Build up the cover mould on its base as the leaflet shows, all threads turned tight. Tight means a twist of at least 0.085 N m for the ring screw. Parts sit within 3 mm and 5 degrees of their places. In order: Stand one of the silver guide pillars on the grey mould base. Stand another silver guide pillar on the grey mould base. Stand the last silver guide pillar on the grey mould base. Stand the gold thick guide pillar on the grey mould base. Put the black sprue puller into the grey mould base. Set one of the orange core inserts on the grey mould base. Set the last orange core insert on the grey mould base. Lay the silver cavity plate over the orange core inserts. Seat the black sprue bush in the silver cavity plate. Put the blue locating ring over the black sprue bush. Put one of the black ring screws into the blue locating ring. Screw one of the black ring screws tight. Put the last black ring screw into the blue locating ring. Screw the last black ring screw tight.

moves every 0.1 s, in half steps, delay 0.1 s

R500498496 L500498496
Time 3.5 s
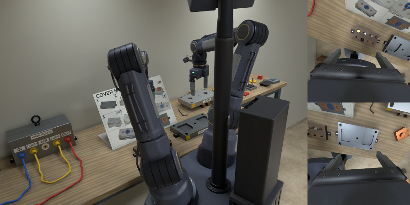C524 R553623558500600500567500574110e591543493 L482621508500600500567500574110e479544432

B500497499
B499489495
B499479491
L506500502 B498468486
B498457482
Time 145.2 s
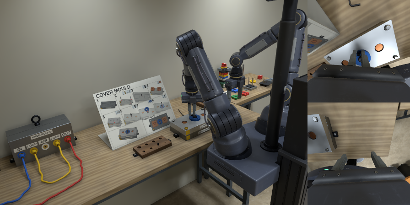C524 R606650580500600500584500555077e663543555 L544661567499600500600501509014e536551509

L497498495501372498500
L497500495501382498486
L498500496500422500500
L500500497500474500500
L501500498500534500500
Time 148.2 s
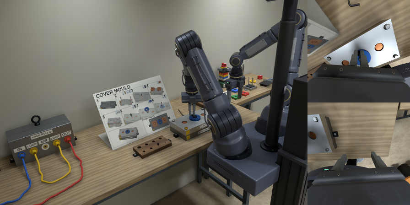C524 R606649580500600500584500555077e663543555 L545661567500600500600500496008e534551508

L501500498500498500510
L501500498500498500506
hold
hold
hold
hold
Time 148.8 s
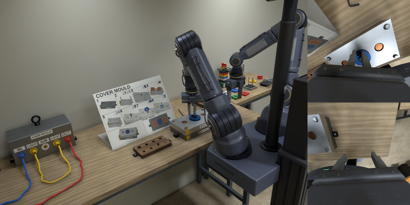C524 R606650580500600500584500555077e663543555 L545662567500600500600500496014e534551509

L500498497500494500500
L498498499500458500500
L497498497500418500500
L497498497502394501500
L497498495502390501500
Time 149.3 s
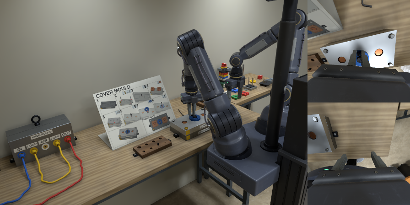C524 R606650580500600500584500555077e663543555 L544661567500600500594500534014e536550509

L497498495500390500500
L497500495500398500486
L500500497500434500500
L503498497500474500500
L500498497
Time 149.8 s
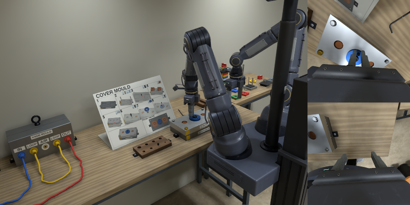C524 R606650580500600500584500555077e663543555 L544661566500600500543501590009e543548510

hold
hold
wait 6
L498498499500540500500
L500498500500574500500
L500498500500564500500
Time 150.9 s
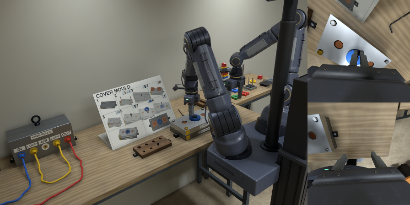C524 R606650580500600500584500555077e663543555 L544661566500600500550500587008e542548509

hold
hold
hold
L501498498500542500500
L503498497500576500500
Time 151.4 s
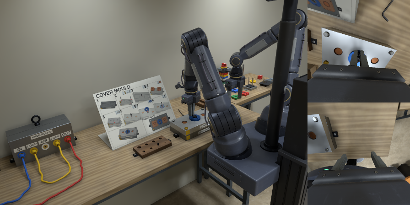C524 R606650580500600500584500555077e663543555 L544661566500600500572500570008e540549509

L501498498500562500500
L500498497500528500500
hold
hold
L498498496500500500512
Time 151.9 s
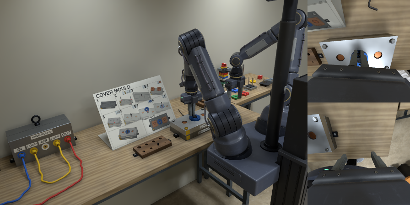C524 R606650580500600500584500555077e664543555 L544661567500600500592500539009e537550509

hold
hold
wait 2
L501500498
hold
hold
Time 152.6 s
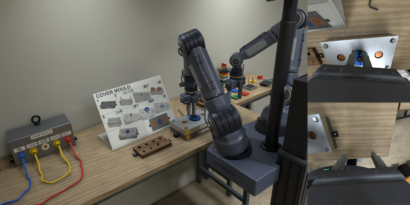C524 R606649580500600500584500555077e663543555 L544661566500600500592500539021e537550508

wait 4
L503498500
hold
hold
L500500497
hold
L497490495
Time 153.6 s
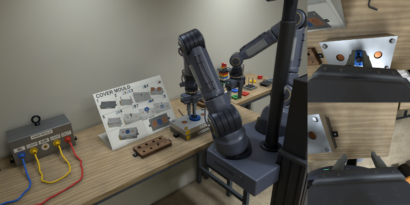C524 R606650580500600500584500555077e663543555 L544661567500600500592500539021e537550509

L493474489
L476466472502498501504
L450476444500494500500
L432490426500492500500
L427500419500492500500
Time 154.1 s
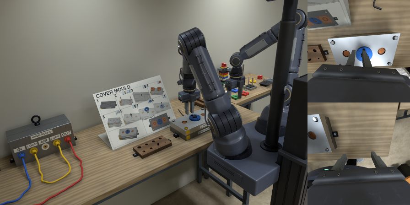C524 R606650580500600500584500555077e663543555 L539657561500600500591500540023e536548501

L428504421500492500500
L427504419499492502500
L426504421499492502500
L426506421500492500500
L427506422500492500500
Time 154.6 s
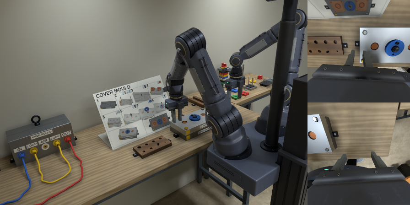C524 R606649580500600500584500555077e663543555 L520657541500600500588500547025e533546484

L427508419500492500500
L430514422499492502500
L438526431499492502500
L450540444499494502500
L466554463500496500500
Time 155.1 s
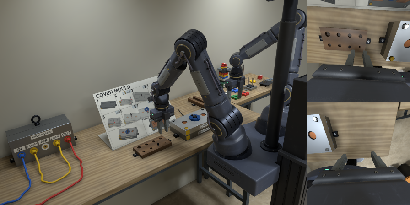C524 R606649580500600500584500555077e663543556 L502661522500600500585500553025e532546476

L481556479
L493548489
L500528497
L501512498
hold
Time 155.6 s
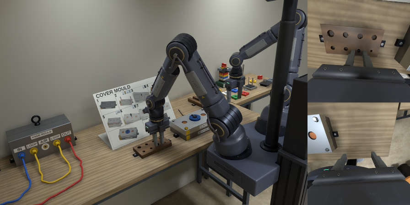C524 R606650580500600500584500555077e663543555 L496673516500600500584500554025e525549483

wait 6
L503498500500500500476
hold
hold
L501498498
hold
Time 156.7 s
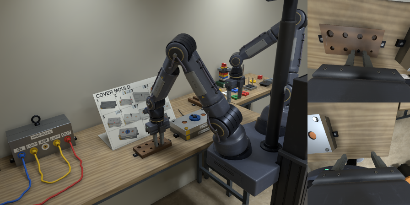C524 R606649580500600500584500555077e663543555 L497674516500600500584500554016e524550483

hold
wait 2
L501490498
L501478498
L504460501
L510452506500498500500
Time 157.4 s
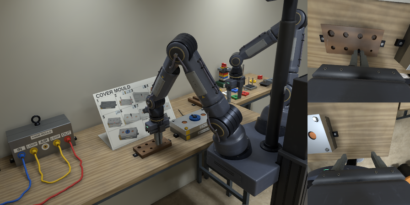C524 R606650580500600500584500555077e663543555 L496672516500600500584500554008e526549481

L537450524499490502500
L566458546500478500500
L586468560500470500500
L590476561498468499500
L593478561500468500500
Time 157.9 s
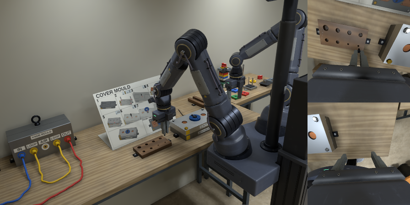C524 R606649580500600500584500555077e663543556 L508661524499600500576500565008e533545477

L592480562501468498500
L590480561501470498500
L591480562501468498500
L590482561501468498500
L591482562501468498500
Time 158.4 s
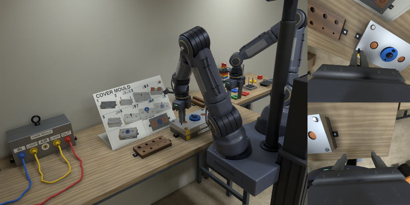C524 R606650580500600500584500555077e663543556 L530656541500600500556501583008e537544483

L586486560500468500500
L578494553500470500500
L554506535501480498500
L531516519
L512512508
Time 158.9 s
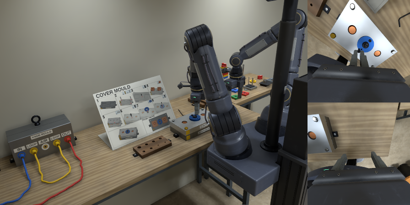C524 R606650580500600500584500555077e663543556 L551654555500600499533501594008e542544496

hold
hold
L500500497
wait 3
L500502497
L500504497
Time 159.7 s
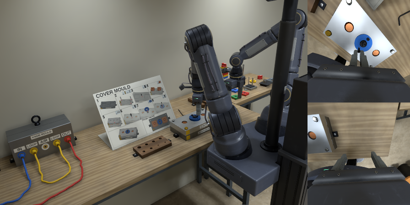C524 R606650580500600500584500555077e663543555 L552656556500600500533500594008e543545498

L500512497500500503500
L500516497
L500520497
L501518498
L501512498
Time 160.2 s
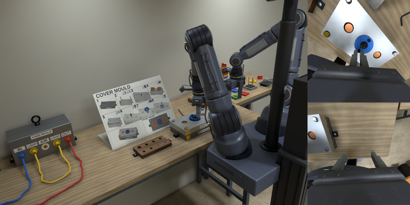C524 R606650580500600500584500555077e663543555 L552660556499600500533500594008e543545501

hold
hold
L500502497500536500500
L498502496500572500500
L497502495500594500500
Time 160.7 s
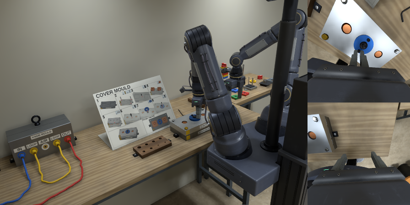C524 R606649580500600500584500555077e663543555 L552660555499600500547500588008e543546502

L497502495500596500500
L495502496500594500500
L497500497500596500500
L497500497500594500500
L497502497500592500510
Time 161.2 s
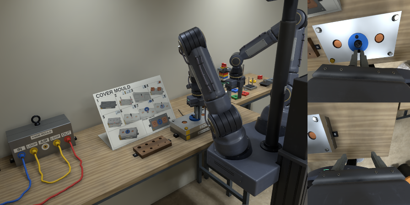C524 R606650580500600500584500555077e663543556 L551660555500600500597500525008e537547500

L497504497500574500506
L498506496499546502500
L501506496499482502500
L507500498500424500500
L508498499500392500500
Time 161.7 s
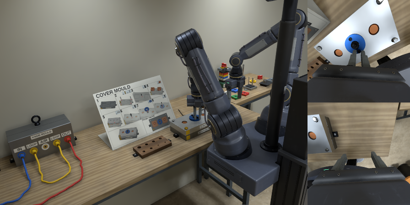C524 R606650580500600500584500555077e663543555 L550662554499600500600501498014e534548501

L507498501500388500500
L506498502500386500500
L506498502502386501500
L505498504502390501500
L503500503503398500486
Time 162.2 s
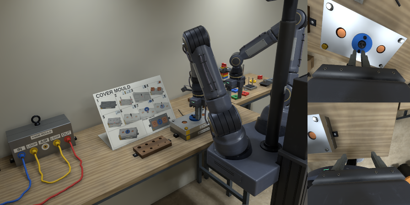C524 R606649580500600500584500555077e663543555 L552661555499600500557501582014e541546502

L502500501501430498500
L501500498500476500500
L500498497500538500500
L498498493500584500500
L497498492500608500500
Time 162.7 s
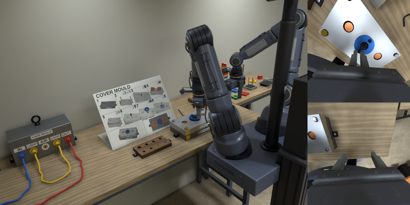C524 R606650580500600500584500555077e663543555 L552661555500600500538500593009e544545503

L495498493500614500500
L494498495500616500500
L495498496500612500500
L494498498500612500500
L494498498500604500510
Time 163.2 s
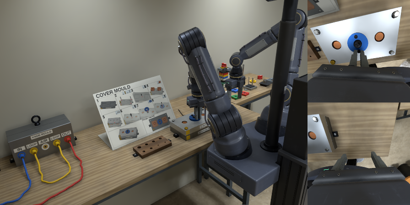C524 R606649580500600500584500555077e663543555 L551662554500600500598500519009e537547501

L496498499500570500505
L500498500500524500500
L504498498500462500500
L507498498500416500500e515494505
L507498498500390500500
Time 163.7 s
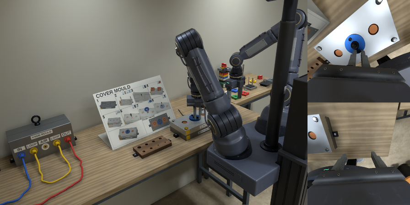C524 R606649580500600500584500555077e663543555 L550661554500600500600500497014e534548500

L507500501500386500500
L506500502502386501500
L506500502502386501500
L506498502500388500500
L505498504500396500486
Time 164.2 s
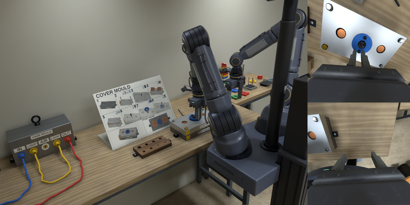C524 R606650580500600500584500555077e663543556 L552662555499600500557500582014e540546502

L502498501500432500500
L501500498500478500500
L498500496500538500500
L498500493500586500500
L497500492500608500500
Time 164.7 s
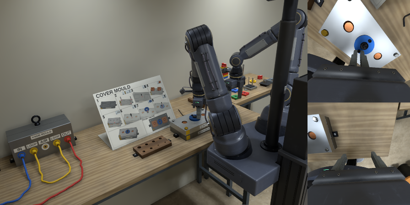C524 R606649580500600500584500555077e663543556 L552661555499600500538500592009e544545503

L495500493500614500500
L494500495500614500500
L495500496500614500500
L494500498500612500500
L494500498500604500500
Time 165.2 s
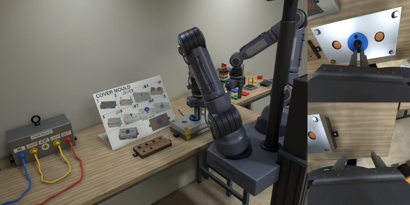C524 R606650580500600500584500555077e663543556 L551661554500600500598500519009e536547501

L497500500500566500500
L498500499500528500500
hold
L501500498
L501500498500498500510
L501500498500500500506
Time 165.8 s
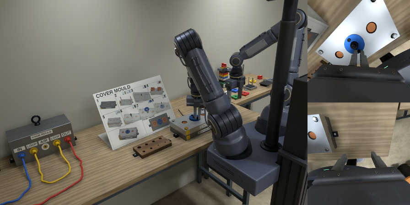C524 R606649580500600500584500555077e663543556 L550661554500600500598500479009e533549500

L501500498500496500500
L504498498500458500500
L507498498500416500500
L508498499500390500500
L507498501500388500500
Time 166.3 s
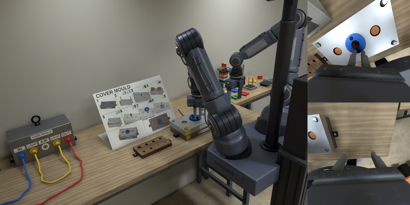C524 R606650580500600500584500555077e663543556 L551661554500600500600500508015e535548501

L506498502500388500500
L506500502502386501500
L505500504502388501500e523496507
L503498503500396500486
L502498501500432500500
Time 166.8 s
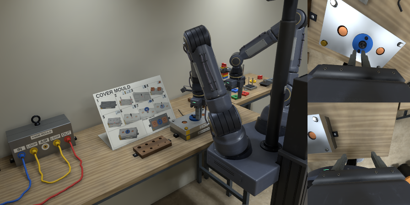C524 R606650580500600500584500555077e663543556 L552661555499600500548500588015e542546502

L500500500500478500500
L500500497500538500500
L498500493500584500500
L498498493500610500500
L495498493500616500500
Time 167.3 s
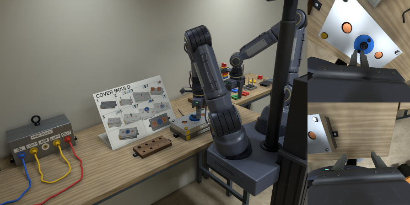C524 R606649580500600500584500555077e663543556 L552662555499600500546501589009e542546502

L495498493500616500500
L494498495500614500500
L494498498500612500500
L494498498500602500510
L497498497500568500505
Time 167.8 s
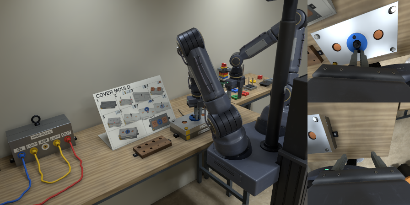C524 R606650580500600500584500555077e663543555 L551662554500600500600500509009e534548501

L501498498500522500500
L504498498500462500500
L506500500500416500500
L506498500500390500500
L507498501500388500500
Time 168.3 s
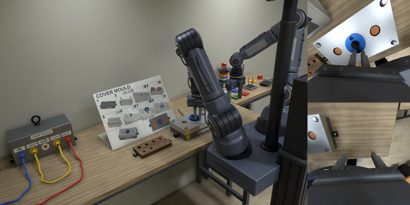C524 R606649580500600500584500555077e663543555 L551661554500600500600500507014e534548501

L507498501500384500500
L506500502500388500500
L505500504502386501500
L505498504502398501486
L503498503500432500500
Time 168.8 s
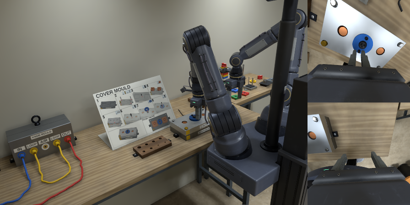C524 R606650580500600500584500555077e663543556 L552661555499600500548500588014e542546502

L500500500500476500500
L498500496500538500500
L499500492500586500500
L498498493500608500500
L495498493500614500500
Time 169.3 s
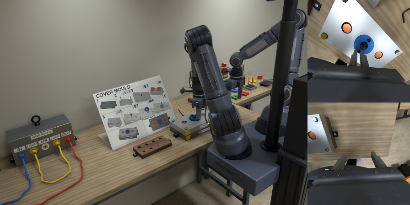C524 R606650580500600500584500555077e663543556 L552661555499600500547501588009e542546503

L495498493498614499500
L494498495498614499500
L495498496500614500500
L494498498500604500510
L497498497500568500505
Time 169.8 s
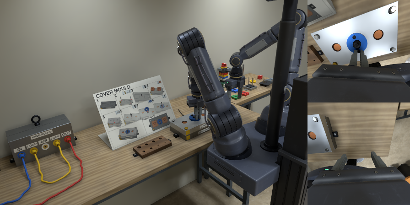C524 R606650580500600500584500555077e663543555 L551662554500600500600500508009e535548501

L500498497500524500500
L504498498500462500500
L506500500500414500500
L507500501500392500500
L507498501500386500500e522494505
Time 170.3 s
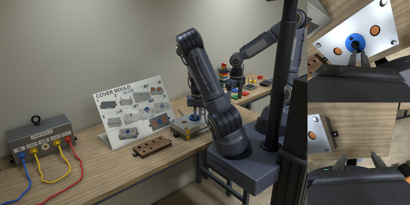C524 R606649580500600500584500555077e663543555 L551661554500600500600500507014e535548501

L507498501500388500500
L504498501502388501500
L505500504502388501500
L505500504500396500486
L503498503500432500500
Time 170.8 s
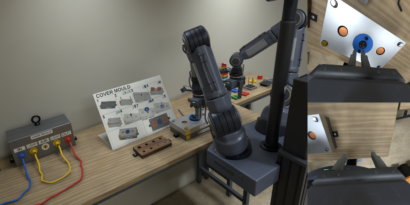C524 R606649580500600500584500555077e663543555 L552661555499600500548500588014e542546502

L500498500500478500500
L498500496500536500500
L498500493500584500500
L497500492500610500500
L495500493500616500500
